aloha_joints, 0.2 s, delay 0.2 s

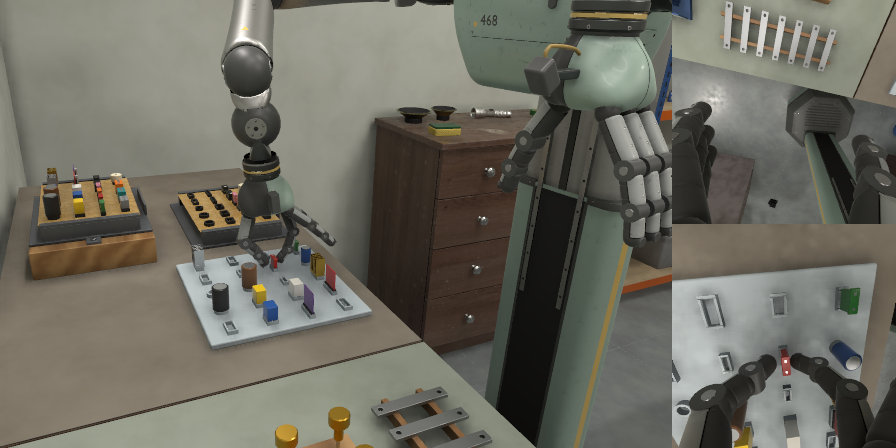R joints 86 35 -114 99 -66 -2 -17, 464 -183 27, -11 1 -99, -98 15 11, 12, tips 0 -16 145, 23 102 129, 0 13 147, -23 102 129. L joints 141 59 -134 132 -76 19 -115, 399 313 273, 0 1 -100, 0 -100 -1, 126, tips 0 76 145, 23 -74 147, 0 -74 147, -23 -74 147. Torso joints 793. Base. Camera 860 598 433, -52 -77 -37, -84 55 3
[2.458, 1.036, -2.342, 2.296, -1.330, 0.324, -2.011, 1.00, 0.000, 0.076, 0.145, 0.023, -0.074, 0.147, 0.000, -0.074, 0.147, -0.023, -0.074, 0.147, 1.494, 0.602, -1.989, 1.735, -1.158, -0.038, -0.301, 0.10, 0.000, -0.016, 0.145, 0.023, 0.102, 0.129, 0.000, 0.013, 0.147, -0.023, 0.102, 0.129, 0.793, 0.000, 0.000, 0.000]

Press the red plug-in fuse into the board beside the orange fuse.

[2.459, 1.036, -2.342, 2.297, -1.330, 0.324, -2.011, 1.00, 0.000, 0.076, 0.145, 0.023, -0.074, 0.147, 0.000, -0.074, 0.147, -0.023, -0.074, 0.147, 1.491, 0.602, -1.990, 1.732, -1.154, -0.040, -0.303, 0.00, 0.000, -0.008, 0.145, 0.023, 0.102, 0.129, 0.000, 0.004, 0.147, -0.023, 0.102, 0.129, 0.793, 0.000, 0.000, 0.000]
